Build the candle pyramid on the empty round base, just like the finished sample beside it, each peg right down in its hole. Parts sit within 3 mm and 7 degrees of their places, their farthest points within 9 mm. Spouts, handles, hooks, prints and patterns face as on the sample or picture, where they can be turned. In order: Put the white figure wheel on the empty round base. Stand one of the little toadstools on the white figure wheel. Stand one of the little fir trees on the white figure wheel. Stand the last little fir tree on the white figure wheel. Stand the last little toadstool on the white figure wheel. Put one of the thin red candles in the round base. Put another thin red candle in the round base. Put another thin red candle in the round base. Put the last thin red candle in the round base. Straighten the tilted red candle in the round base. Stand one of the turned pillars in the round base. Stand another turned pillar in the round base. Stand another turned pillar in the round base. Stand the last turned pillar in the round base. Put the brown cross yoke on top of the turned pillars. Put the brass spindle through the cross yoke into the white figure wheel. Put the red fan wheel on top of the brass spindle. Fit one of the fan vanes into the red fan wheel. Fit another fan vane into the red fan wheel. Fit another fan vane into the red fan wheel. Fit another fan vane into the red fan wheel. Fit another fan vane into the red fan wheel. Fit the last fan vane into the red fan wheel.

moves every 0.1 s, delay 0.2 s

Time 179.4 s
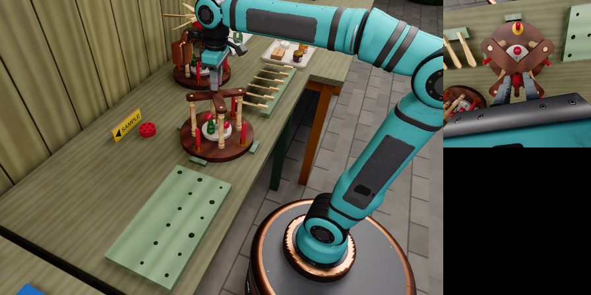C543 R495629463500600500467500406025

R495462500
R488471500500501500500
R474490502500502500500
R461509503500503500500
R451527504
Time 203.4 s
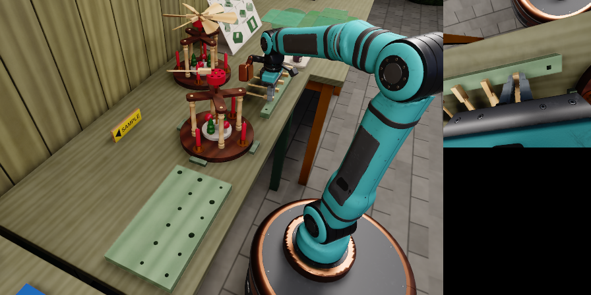C543 R548677511503600498457500410011

R501475499
hold
hold
R500498499
hold
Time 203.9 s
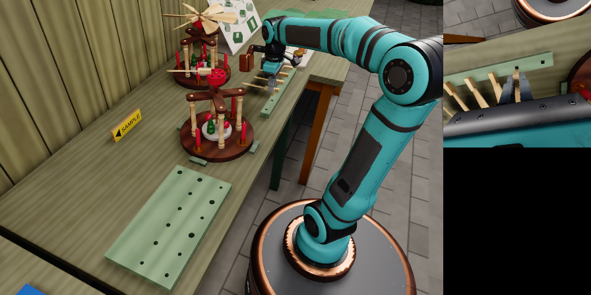C543 R548668511503600498457500410011

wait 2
R498489497500506500500
R496478495500513500500
R491469490500519500500
R486466487500521500500
R482467483500522500500
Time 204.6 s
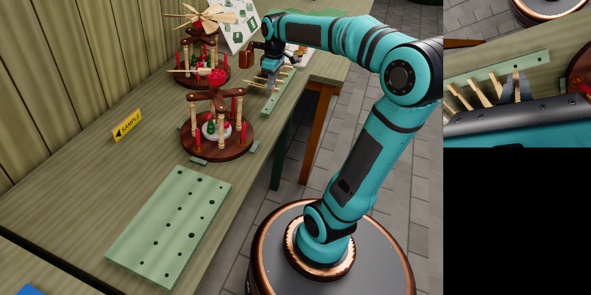C543 R546663510503600498446500416011

R480468481500523500500
R479469479500524501500
R477470478500524501500
R476471477500523501500
R475472477500523500500
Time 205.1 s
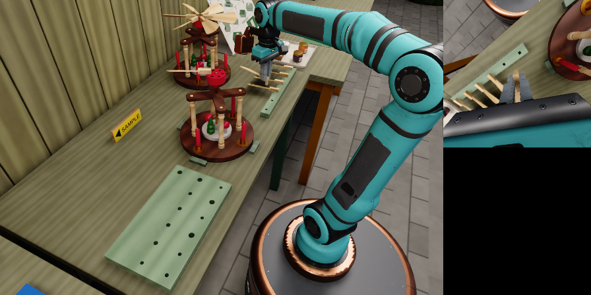C543 R537649502502600497420500439011

R474471477500523500500
R474472476500523500500
R474472476500523501500
R475472475500523501500
R474471476500524501500
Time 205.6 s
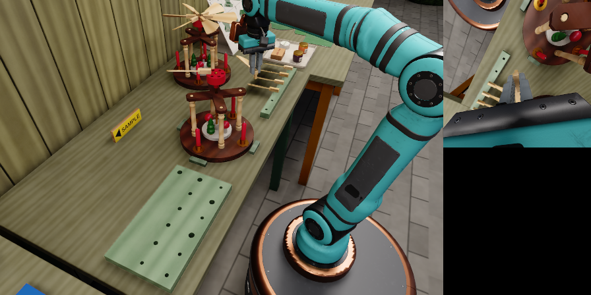C543 R526637492501600497405500470011

R474472476500524500500
R474472476500524500500
R475473476499523500500
R475473476499523501500
R475474477499523500500
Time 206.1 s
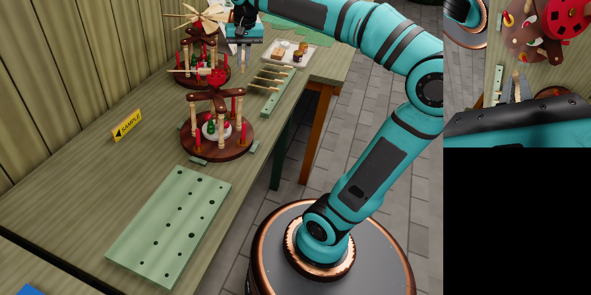C543 R514625482500600497400500506011

R475475477500523500500
R476476478500523500500
R478479479500523501500
R480484481500522501500
R485494485500518500500
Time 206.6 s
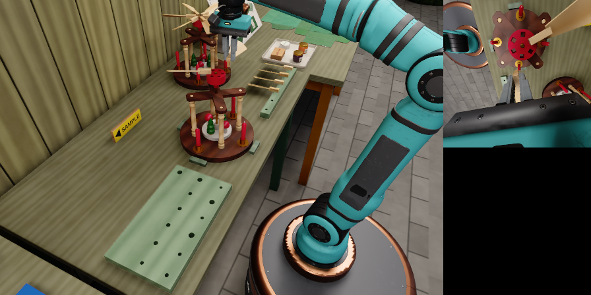C543 R503615473499600498408500540011

R491502490500512500500
R496504495500507500500
hold
hold
R501500500
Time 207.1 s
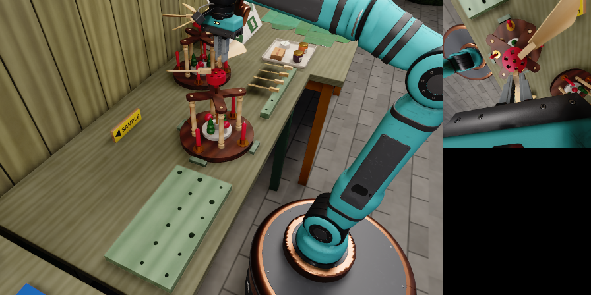C543 R499615469498600498417500556011

hold
hold
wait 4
R500503499
R500507498
R500512498
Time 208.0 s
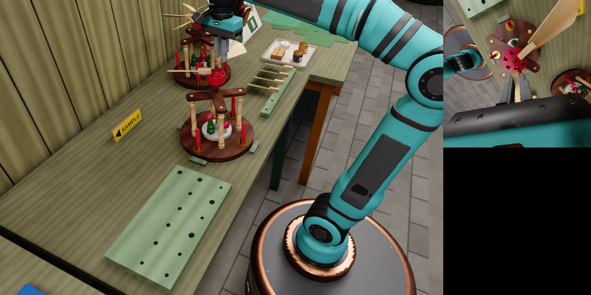C543 R499615469498600498417500556011

R501514499
R501516500
R501517500
R500514499
R500509499
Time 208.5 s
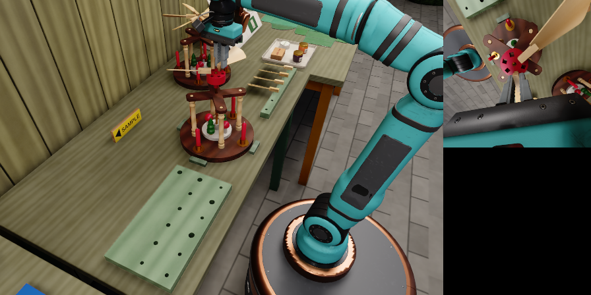C543 R499622469498600498417500556011

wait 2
R500502499
R501499499500500500510
R501499499500500500508
R501499499
hold
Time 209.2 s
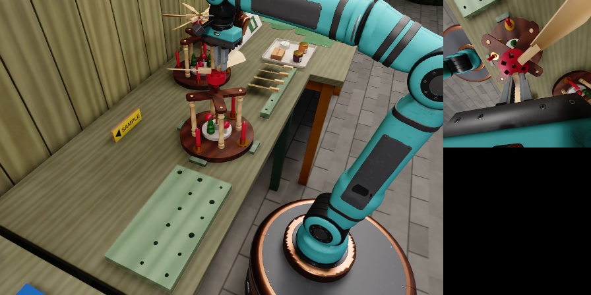C543 R499622469499600498417500556020

R501496499
R501485499500499500500
R502473500500497500500
R505465504500491500500
R509465509500485500500
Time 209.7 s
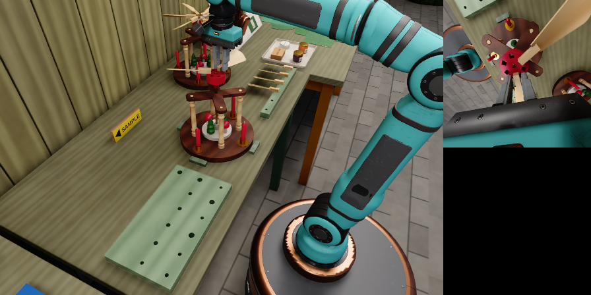C543 R499620468499600498417500555019

R516473516500480500500
R522484522500478500500
R529496527500478500500
R533505532500478500505
R536513536500477500500
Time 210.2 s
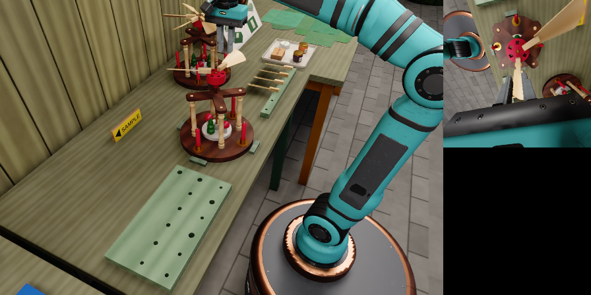C543 R505608474499600497406500533019

R538518539500477500500
R540522540500477500500
R541524541500477500500
R542525542501477500500
R542525542501477500500
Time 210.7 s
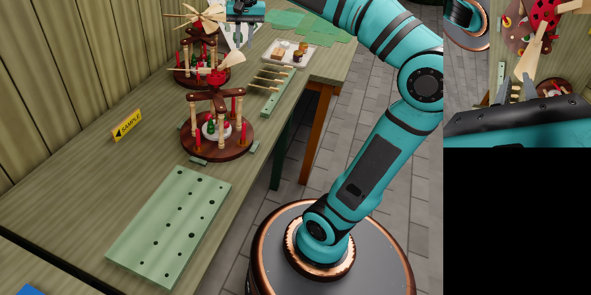C543 R520615490500600496400499499024

R542525542501477499500
R541526541501477499500
R539528539501477499500
R536531536501478499500
R532534532501478499500
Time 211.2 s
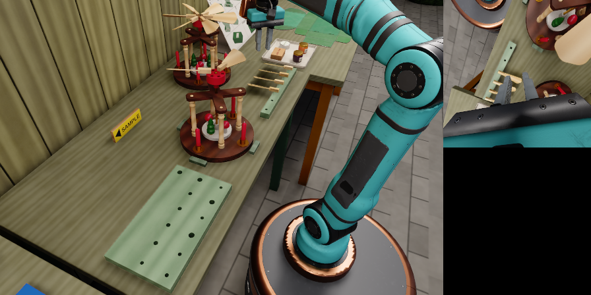C543 R540628510501600496408499462024

R528538528500477500500
R524542523500477500500
R520545519500477500500
R515548514501477499500
R511552511501477499500
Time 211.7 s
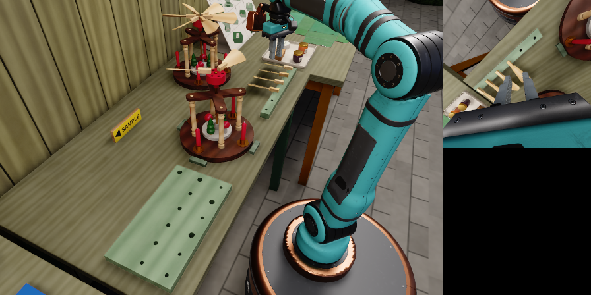C543 R551643522502600497424499436024

R507555506501478500500
R504556503500479500500
R502549500500483500500
R501539499500487500500
R500523499
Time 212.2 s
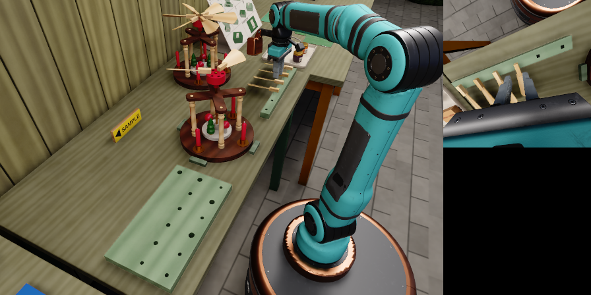C543 R555666526503600498449500414024

R500510499501497500500
R500501499
hold
hold
hold
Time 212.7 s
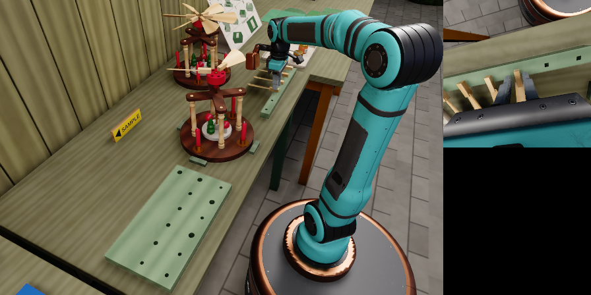C543 R555675526504600499457500410024

hold
R500506499
R500512499
R500513499
R500508499
hold
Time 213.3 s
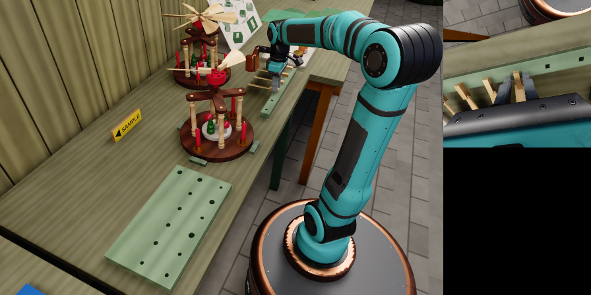C543 R555678526504600498457500410024

hold
hold
R500499499500500500476
hold
hold
hold
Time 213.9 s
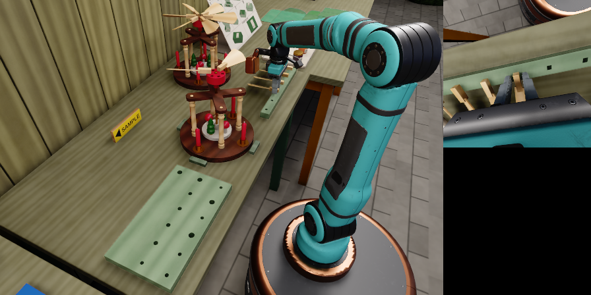C543 R555679526504600499457500410011

R500492499
R501481499
R501472499
R501470499
R500476499
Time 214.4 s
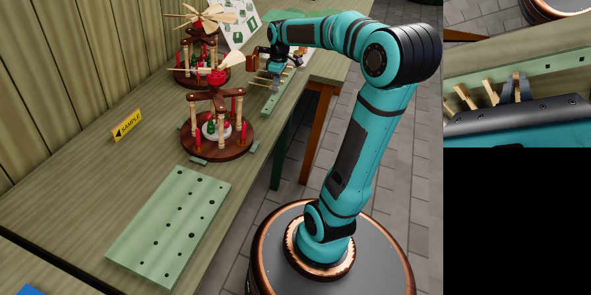C543 R555673526503600498457500410011

hold
hold
hold
hold
R500485499500494500500
R501471499500487500500
